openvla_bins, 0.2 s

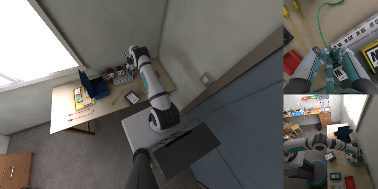R -114 -239 1105, 3 60 80, -36 -74 57, 15, tips 0 -14 147, 13 -5 146, 12 10 148, -12 10 148, -13 -5 147. Base. Camera 1824, 0 -46 -89

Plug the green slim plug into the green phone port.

128 129 127 128 128 128 1 128 128 128 128 128 128 127 128 128 129 128 127 128 128 128 128 128 128
